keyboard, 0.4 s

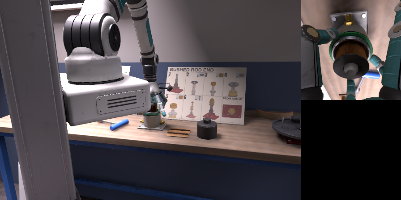R -7 363 1159, 0 100 0, -98 0 -21, 84, tips 0 -49 147, 107 -35 134, 29 40 147, -29 41 147, -109 -35 133. Camera 1268, -1 26 97, 100 4 0

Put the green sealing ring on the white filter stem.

> f4 w1 x15
